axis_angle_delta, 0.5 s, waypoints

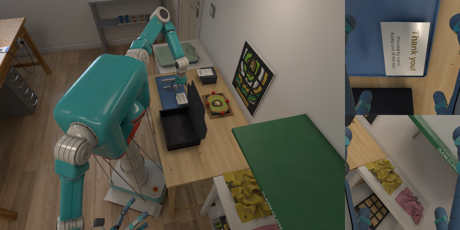R 338 -414 386, 57 82 -9, 82 -58 -5, 126, tips 0 -73 123, 72 0 123, 0 72 123, -72 0 123. L 225 461 96, 0 -1 -100, 27 96 -1, 124, tips 0 69 123, 69 0 123, 0 -68 123, -69 0 123. Base. Camera 453 -502 1058, -18 59 -78, 96 29 0

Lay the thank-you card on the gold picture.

right position: 0.0 0.0 0.0
left position: 1.5 -1.6 -6.0; rotation: -0.17 -0.72 0.67 0.2; thumb: 0.0 0.0 0.0; index: 0.0 0.0 0.0; middle: 0.0 0.0 0.0; ring: 0.0 0.0 0.0
base: 0.0 0.0 0.0
